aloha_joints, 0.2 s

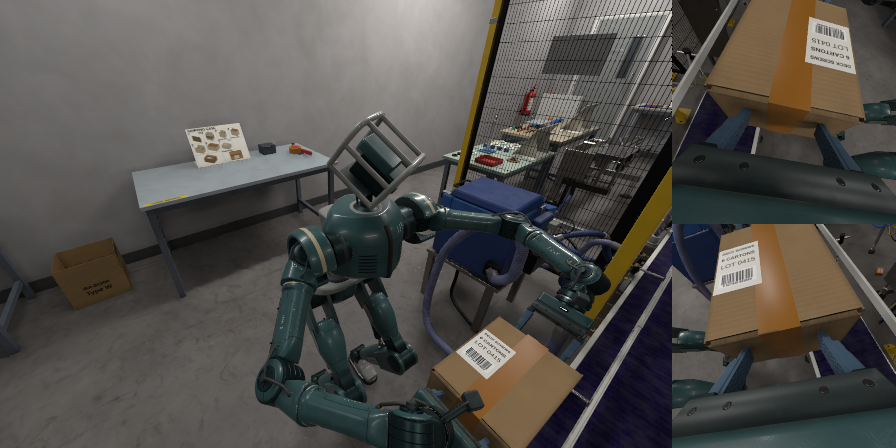R joints 63 39 -39 83 -76 89 -52, 529 -147 894, 1 75 -66, 100 -1 0, 90. L joints 89 49 -83 82 -50 70 -63, 530 151 892, 0 -75 -66, -100 1 0, 90. Torso joints 230. Base. Camera 628 -496 1503, -72 46 -51, 54 84 0
[1.549, 0.858, -1.453, 1.431, -0.864, 1.228, -1.107, 0.82, 1.092, 0.680, -0.689, 1.447, -1.331, 1.553, -0.903, 0.82, 0.230, 0.000, 0.000, 0.000]

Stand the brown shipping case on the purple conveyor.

[1.545, 0.855, -1.447, 1.449, -0.855, 1.199, -1.096, 0.81, 1.086, 0.669, -0.685, 1.461, -1.321, 1.534, -0.897, 0.82, 0.230, 0.001, 0.000, 0.003]
